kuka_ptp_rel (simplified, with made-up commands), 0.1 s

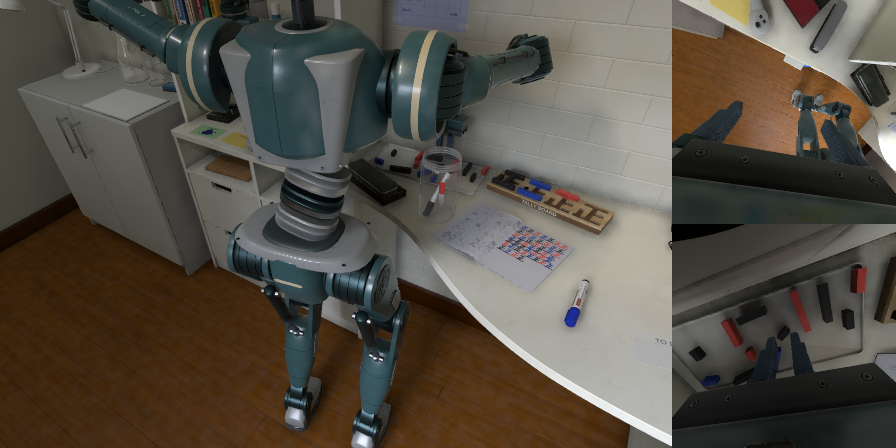R joints 85 29 -116 77 92 -61 64, 518 -185 66, 0 0 -100, -27 -96 0, 19. L joints -1 112 14 128 -65 87 -140, 313 337 354, 0 0 -100, 0 -100 0, 110. Torso joints 417. Base. Camera -684 -364 756, 71 33 -63, 38 -92 -5

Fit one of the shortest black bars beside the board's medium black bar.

R: PTP_REL {A1 -0.83, A2 -3.42, A3 0.57, A4 -2.62, A5 0.18, A6 -0.31, A7 0.18}
L: PTP_REL {A1 -0.09, A2 -0.15, A3 -0.19, A4 0.21, A5 -0.30, A6 -0.20, A7 0.13}
SET_torso({t1 2.1})
